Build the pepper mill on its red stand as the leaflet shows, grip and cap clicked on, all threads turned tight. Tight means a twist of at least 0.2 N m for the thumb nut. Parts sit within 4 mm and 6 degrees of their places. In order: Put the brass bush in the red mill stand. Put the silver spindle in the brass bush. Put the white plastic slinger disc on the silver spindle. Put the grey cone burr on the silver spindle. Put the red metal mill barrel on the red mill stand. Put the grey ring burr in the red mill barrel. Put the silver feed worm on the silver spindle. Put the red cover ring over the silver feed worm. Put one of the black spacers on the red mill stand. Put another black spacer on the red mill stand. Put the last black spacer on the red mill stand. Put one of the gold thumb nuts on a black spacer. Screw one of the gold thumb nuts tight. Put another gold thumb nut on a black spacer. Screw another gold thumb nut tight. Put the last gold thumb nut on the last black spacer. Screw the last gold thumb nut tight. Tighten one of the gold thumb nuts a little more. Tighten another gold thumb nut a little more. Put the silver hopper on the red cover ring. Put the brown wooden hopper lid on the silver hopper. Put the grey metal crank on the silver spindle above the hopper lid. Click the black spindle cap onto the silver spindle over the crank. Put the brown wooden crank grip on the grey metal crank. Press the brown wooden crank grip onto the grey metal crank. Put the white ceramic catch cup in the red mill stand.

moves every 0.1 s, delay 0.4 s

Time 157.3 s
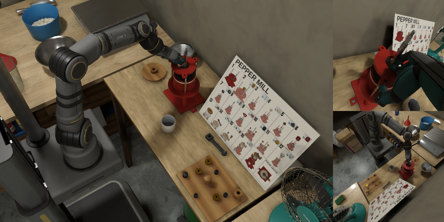C555 R510743481513594533590503456023t514515591i513564592m505538552e432679415

hold
hold
hold
hold
R500501500t501509498i502490496
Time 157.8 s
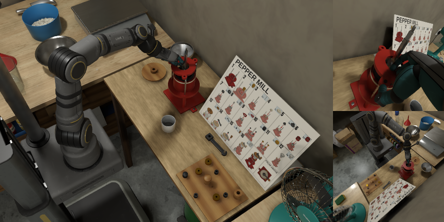C555 R510745481518593533590498456023t514515591i513564592m505538552e432679415

Rt500500501i500499500
Rt500499500i500501500
R500499500t499498500i499502500
R500494500500501500500t499498500i500502500
R500488500501503500500t499497500i500502500
R501486501501507500500t498496500i499504499m500499504
R501488502502512499500t500497500i500503499m500499505
R502491504502517499500t500498500m500500505e498504517
R502493504503520498500m500500505e498506522
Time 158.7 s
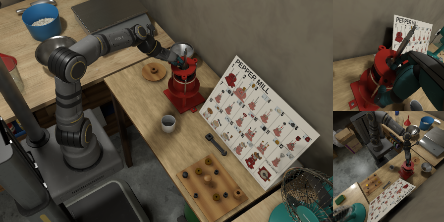C555 R510746481518593533590498456026t514513591i513566592m505538552e432679415

R502494505503522498500i500499500m500500505
R502495505503524498500m500499504
R503496505503524498500
R503496505503524498500
R503497505503524497500
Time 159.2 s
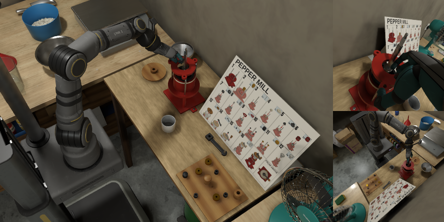C555 R510741482524592532583498444032t513509591i513570591m505537557e431680419

R503497504503524497500
R502498504502523497500
R502498504502522497500
R502498504501519497500
R502499504501516498500
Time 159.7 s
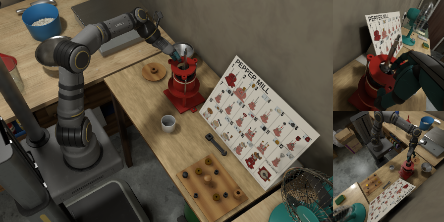C555 R511739484537589525557499418031t513509591i513569591m505536562e432684430

R502499502501510499500
hold
hold
hold
hold
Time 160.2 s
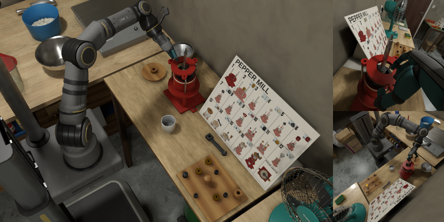C555 R512738486547587514530500405031t513509591i513569591m505536562e434692440

hold
hold
R501499499
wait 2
Rt500500501i500501502
Rt501497506i499505508
Rt501491511i499512512
Rt500484511i500515510
Rt500485506i501511505
Ri501506501
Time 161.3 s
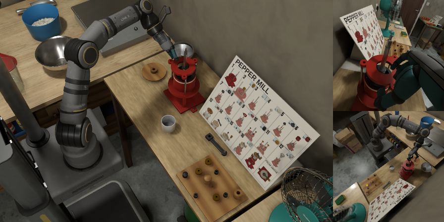C555 R512738486548587513526500403032t513509592i513570593m505536562e435693441

Rt499496500i501503500
Rt499498500
hold
hold
hold
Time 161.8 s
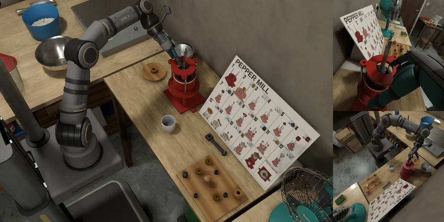C555 R512738486548587513526500403058t514491603i512588604m505536562e435693441

Rt500504501i500491502
Rt500509501i500485502
Rt500511501i500484501
Rt500512500i500489500
Rt500511500i500490500
Rt500511500i500489500
Rt500512500i500496500
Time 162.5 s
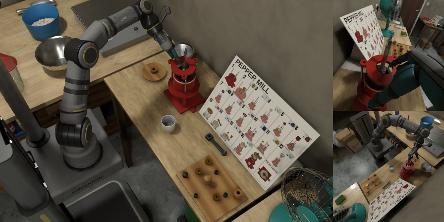C555 R512738486548587513526500403052t513494604i513581606m505536562e435693441

Rt500510500i500495500
Rt500503500i500493499
Rt500498500i500498500
Rt500502500i500499500
Rt501511498i501491498m500500499
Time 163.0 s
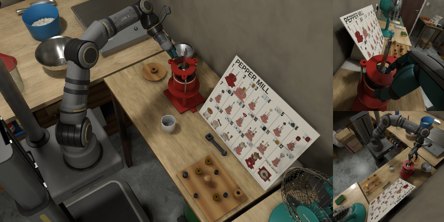C555 R512738486548587513526500403026t513511605i513564606m505536562e435693441

R503501498t500501500i499500500m500500501
R506503496t499500500i499502500m500500501
R510507495i499505501
R512511494
R512513495
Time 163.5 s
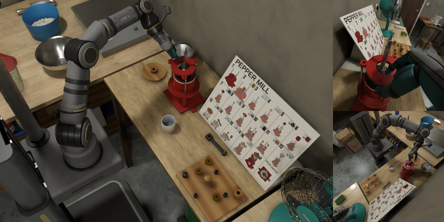C555 R512738486548587513526500403020t513516605i513560605m505536562e435693441

R509513496
R505511498
hold
R501503499
R501501499
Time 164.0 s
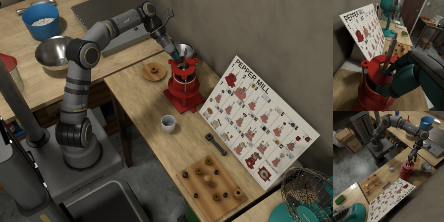C555 R516741485548587513526500403018t512518605i513561605m505536563e437693442

hold
hold
Rt500505500i500495500
Rt500506500i500494500
Ri500494500
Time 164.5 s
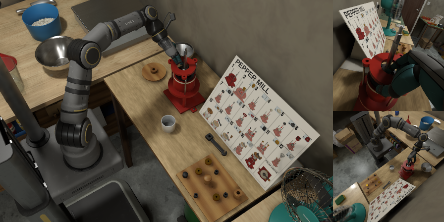C555 R517744484548587513526500403018t512518605i513561605m505536563e437694442

Rt500505500i500494500
Rt500504500i500499500
Rt501503499i501495498
Rt502513496i503485495m500500498
Rt502522491i504475490m500500497
Rt503526489i505472488
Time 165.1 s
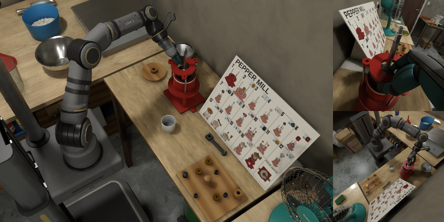C555 R517744484548587513526500403010t512524605i512555606m505536563e437694442

Rt503526489i504473487m500500497
Rm500500497
hold
Rm500500497
R500499499500501500500
hold
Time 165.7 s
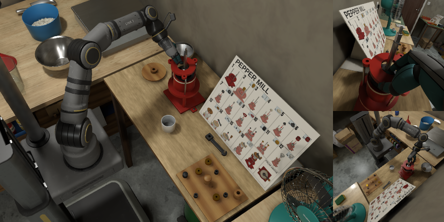C555 R517744484548587513526500403007t512525604i513553605m505536560e437694442

Rm500500498
hold
R501498500497502499500
R502496501493504499500t505526489m500501498
R503494502488506498500
R504492502485508497500
R503493501488505497500
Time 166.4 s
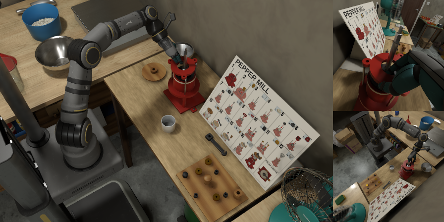C555 R517744484548587513525500403007t512525604i513553605m505537554e437694442

R503495500493499498500
R502497499497495499500t498525489
R502497499499492500500
hold
R501498499
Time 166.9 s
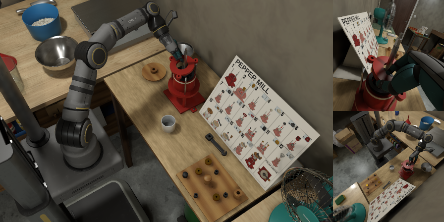C555 R518742485551586496518484403007t517526604i513553605m505538553e440702449

hold
Rt496525489
hold
hold
R502498499497496504500
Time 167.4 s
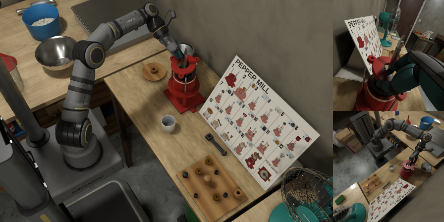C555 R519741485552586498525483405007t517526604i513553605m505538553e439700448

R503498499496493508500
R504498499494491511500
R503499499494490511500
R501500498495487508500
R498501497497484505500
